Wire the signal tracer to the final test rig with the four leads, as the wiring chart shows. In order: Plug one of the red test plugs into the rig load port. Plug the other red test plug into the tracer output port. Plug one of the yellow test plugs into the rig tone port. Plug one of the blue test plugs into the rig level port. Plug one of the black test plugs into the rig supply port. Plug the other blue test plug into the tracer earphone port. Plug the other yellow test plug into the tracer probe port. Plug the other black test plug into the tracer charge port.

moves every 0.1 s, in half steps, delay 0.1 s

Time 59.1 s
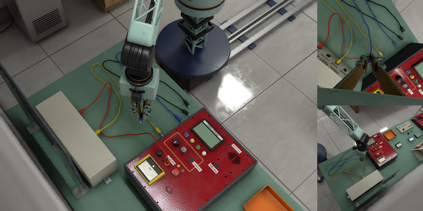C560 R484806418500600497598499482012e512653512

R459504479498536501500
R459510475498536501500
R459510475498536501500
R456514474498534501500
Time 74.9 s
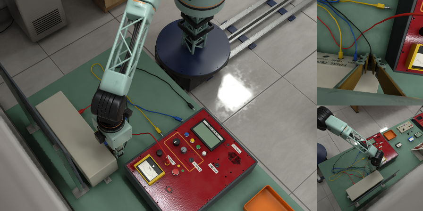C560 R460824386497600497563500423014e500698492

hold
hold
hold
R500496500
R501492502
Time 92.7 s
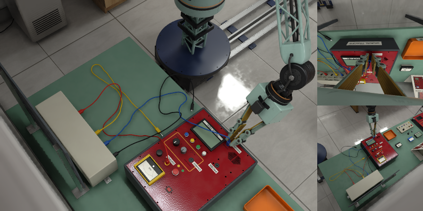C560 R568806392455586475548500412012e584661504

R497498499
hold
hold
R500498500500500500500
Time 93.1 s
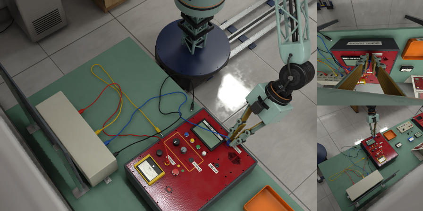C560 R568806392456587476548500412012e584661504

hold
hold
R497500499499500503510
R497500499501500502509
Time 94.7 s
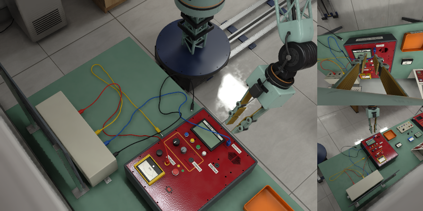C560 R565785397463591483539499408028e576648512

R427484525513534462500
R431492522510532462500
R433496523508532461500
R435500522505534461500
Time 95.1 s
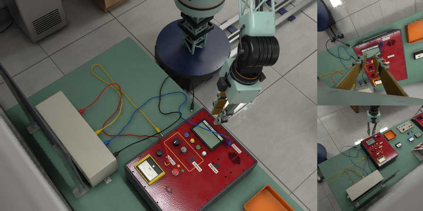C560 R550780403486599496515499401028e557645512

R437502521502534460500
R437506521500534461500
R438508522498534461500
R440512521495532460500
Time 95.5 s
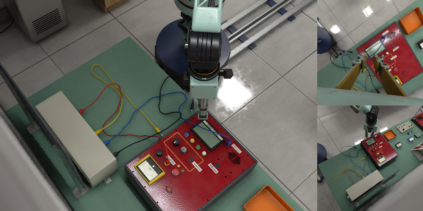C560 R536780408512599498490499401028e538643514

R438512522492532460500
R440516521489534462500
R440518521487534463500
R441520523484532462500
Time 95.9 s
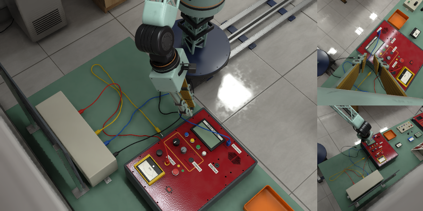C560 R525782412534593488469500405028e519641519

R439524524483532463500
R436530523481534467500
R439534524479534468500
R439542524477534470500
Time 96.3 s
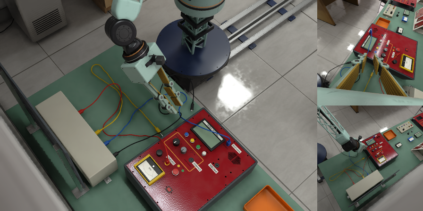C560 R511788417552577464444500417028e502641525

R439550524477532472500
R440564521477530477500
R443574519479526480500
R455580516484518487500
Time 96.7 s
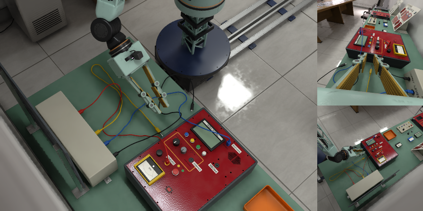C560 R499798422555559440426500432028e485649527

R469580511491510494500
R486558507
R493530504500502500500
hold
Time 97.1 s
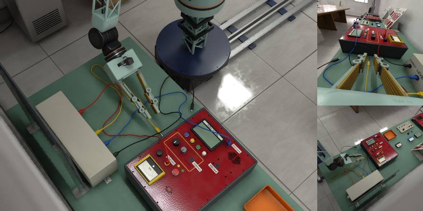C560 R492814424553550431421500439028e474664522

hold
hold
hold
R500502500
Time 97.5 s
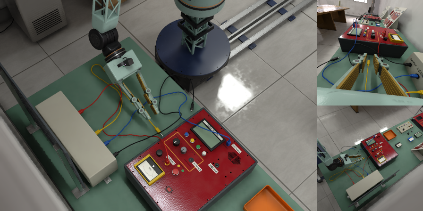C560 R491815425552550431420500439028e474664522

hold
R502502499
hold
hold
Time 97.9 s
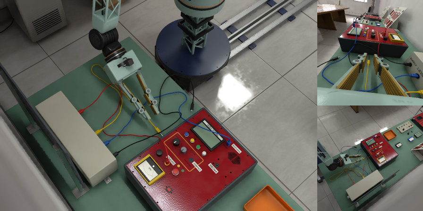C560 R491815425552550431420500439028e474665522

hold
R502504499
R504512495
R509532489
R515550483
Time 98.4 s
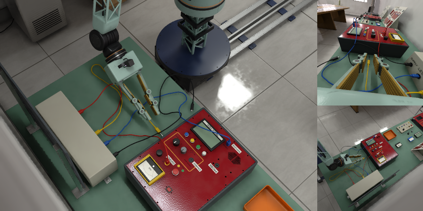C560 R492816424552550431420500439028e474666521

R515556480
R514552481500500500500
R513542487
R509534489
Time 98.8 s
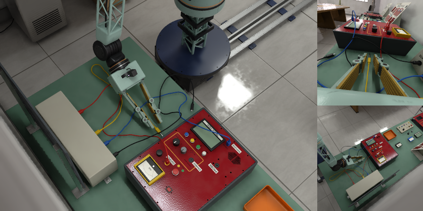C560 R495827420553550432421500439028e474675515

R506520494
hold
R500500500
hold
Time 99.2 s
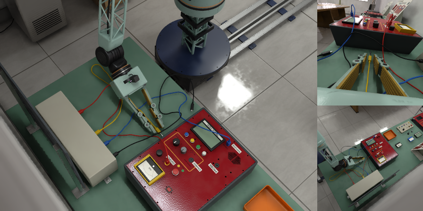C560 R497832419553550432421500439028e474680512

hold
R500500500500500500472
hold
hold
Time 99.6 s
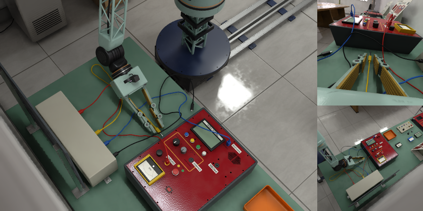C560 R496832419553550431421500439028e474680512

hold
hold
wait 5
R500498500
hold
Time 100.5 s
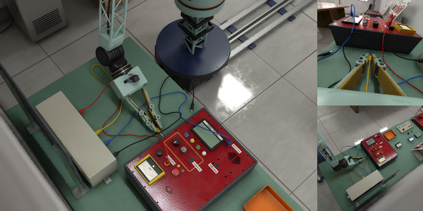C560 R496832419553550431421500439012e474680512

hold
hold
R498498501
R496494505
R492476513
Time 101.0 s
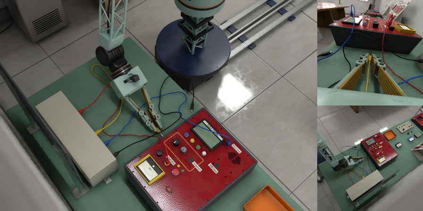C560 R496832419553550431421500439012e474679512

R488456518
R485432520
R487412516
R495402511503496501500
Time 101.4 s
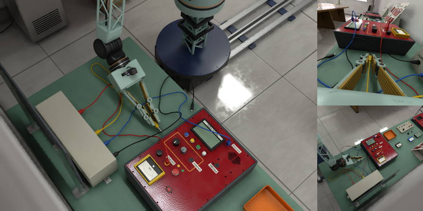C560 R494825422552550431420500440012e474671517

R504406499504492502500
R521418481510486508500
R531430467516482513500
R538442460522480519500
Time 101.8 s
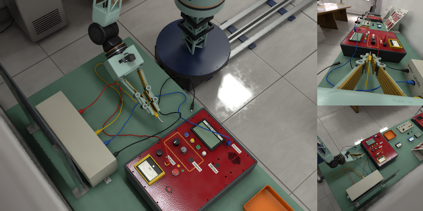C560 R495803422554554435423500436012e480655525

R537452458522478522500
R537460458520478523500
R537466458518480524500
R537470461516480523500
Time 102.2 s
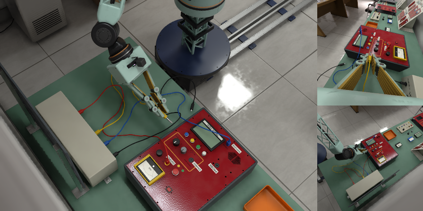C560 R502792413554571454435501424012e494647524

R538472463514480524500
R536476464515478526500
R537478466515478526500
R537480466513480527500
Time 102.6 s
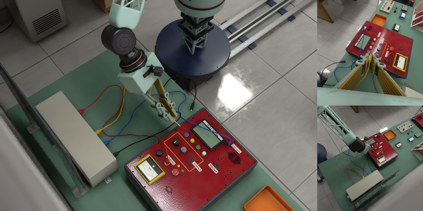C560 R510786405546584472448500415012e506647519

R538482467512478528500
R541484468512478528500
R541486468509478528500
R542488469509478528500
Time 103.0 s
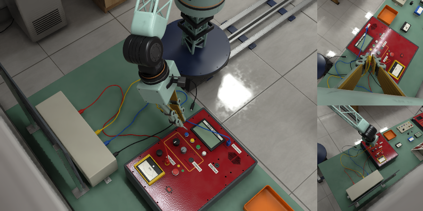C560 R518781398531594488462500407012e519651511

R542488469507478529500
R544492468507478532500
R543492471507478532500
R545496470504478531500
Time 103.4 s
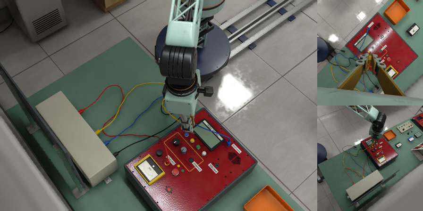C560 R526778391512599497478500402012e532657504

R544498473504478531500
R547500473501478531500
R548502471501478531500
R550504471500478532500
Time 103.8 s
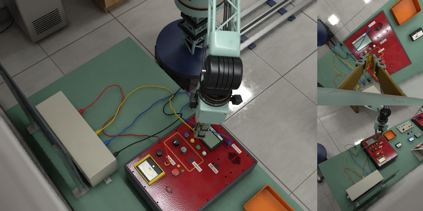C560 R535777385491600500494500400012e547664499

R552510470498476533500
R552516470498476533500
R552526470495478532500
R552542470494478531500
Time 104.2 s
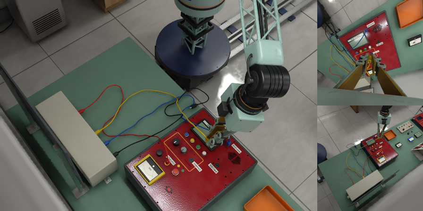C560 R546777378469595497511500401012e563671495

R549552472495480528500
R539568476496484519500
R526572485498490511500
R513554494
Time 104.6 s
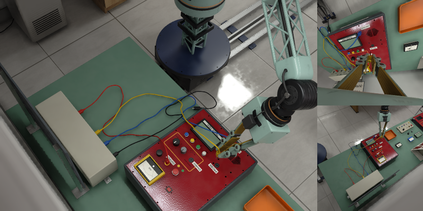C560 R555786371454588490522500403012e577680492

R507530500
R502510503
hold
R500502500
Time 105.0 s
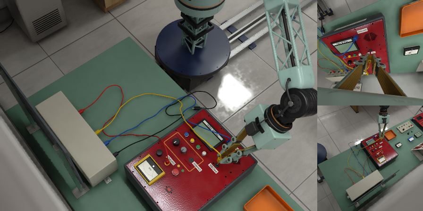C560 R557795370451586487525500403012e579684491

hold
hold
hold
R500502500
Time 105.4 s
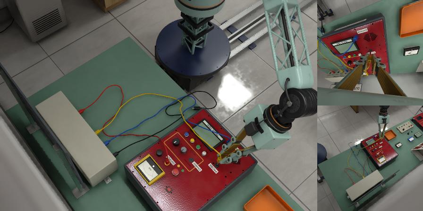C560 R557795370452587488525500403012e578684490

R501506502
R501510502
R500510500
R500510500
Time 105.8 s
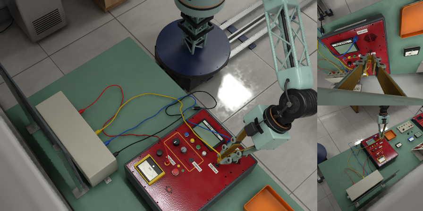C560 R557797370452587487525500403012e579684490

R500510500
R500512500
R500512500
R501512502
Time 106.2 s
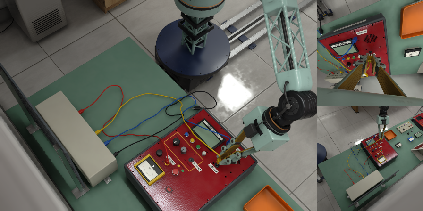C560 R557799370451586488525500403012e579685490

R501512502
R500510500
R500512500
R500514500
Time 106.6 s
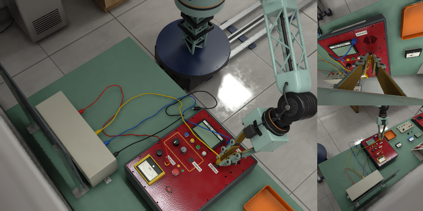C560 R557801370451586487525500403012e579686490

R500516500
R500516500
R500516500
R500520500
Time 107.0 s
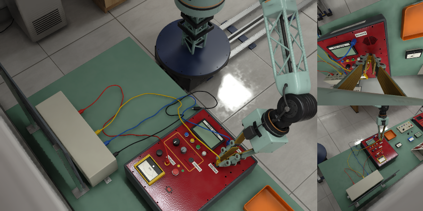C560 R557802370451586487525500403012e579687489

R500524500
R500526500
R500530500
R500534500
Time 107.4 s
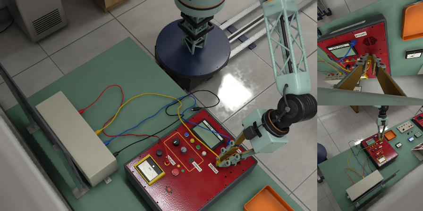C560 R557803370451586487525500403012e579688489

R500534500
R500522500
hold
hold
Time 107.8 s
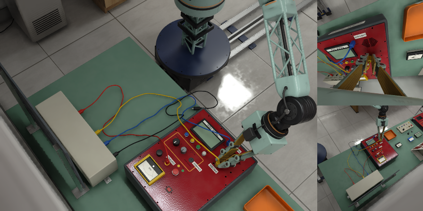C560 R557806370450586487525500403012e580689488

hold
R500508500
R500500500
R500498500
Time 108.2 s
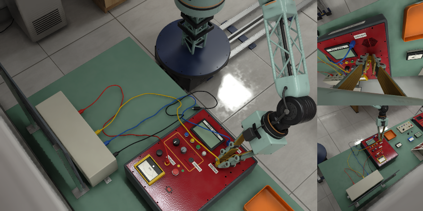C560 R557806370450586487525500403012e580689489

hold
hold
hold
hold
R503498501500500500510
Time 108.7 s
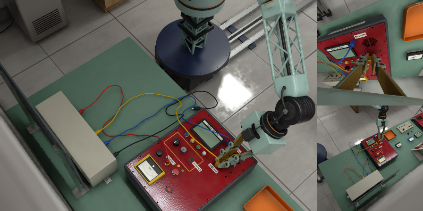C560 R557806370451586487525500403012e579689489

R501498502500500500509
hold
R500500500
R500500500
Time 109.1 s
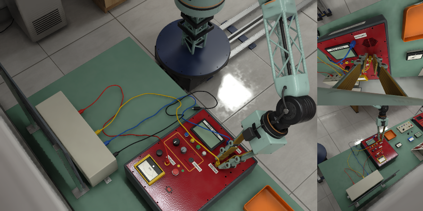C560 R557805370451586487525500403021e579688489

R502494499
R506480501500500500507
R516454506
R523426509499496498500
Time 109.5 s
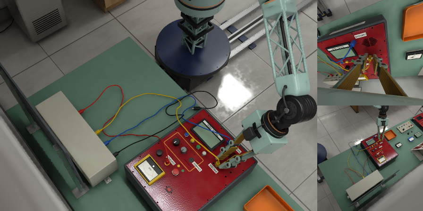C560 R558804370451586487525500403021e579687489

R522408512501488497500
R514408517503478493500
R508418526505466489500
R502428532507458488500
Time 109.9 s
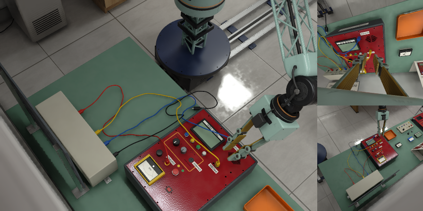C560 R562786373454587483535500406028e580672497

R500440539508456487500
R496454544512454485500
R492464549513454487500
R489474548513456487500
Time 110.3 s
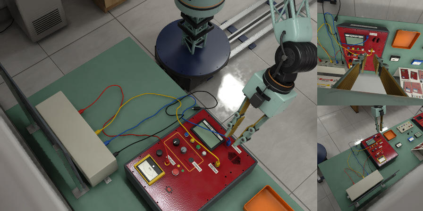C560 R562773381468591474564500423028e572649510

R489484548516456487500
R486490548518454488500
R486496548518454488500
R488500547519456489500
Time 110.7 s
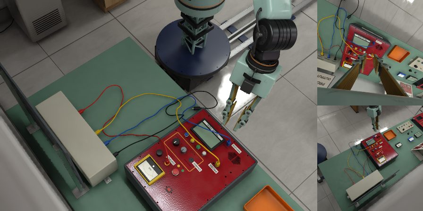C560 R560768392484595474586501449028e564637519

R487502545521456491500
R487506542522456493500
R487506542523456494500
R489508541525456498500
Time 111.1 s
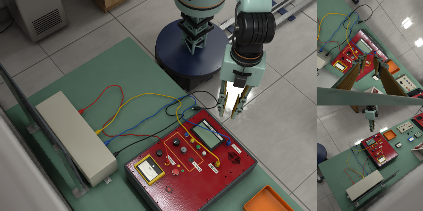C560 R557769402496598483598501481028e557633522

R490512538526458499500
R490514538527458501500
R490514538527456504500
R490518536528458505500
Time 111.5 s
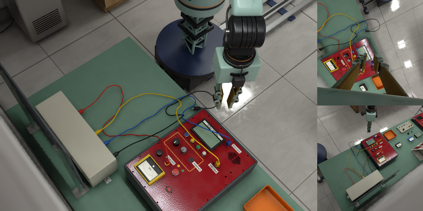C560 R555770410499600496600501510028e554637519

R490518536527458508500
R492522534527458511500
R493522536526460514500
R493522536526460517500
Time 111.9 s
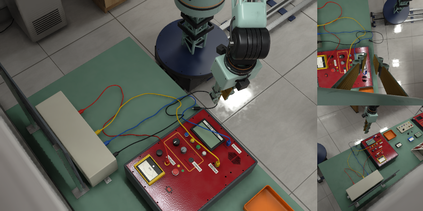C560 R553774419492599515589500545028e556643514

R493526533525460519500
R494528531523460520500
R494530531523460523500
R494532531519460525500
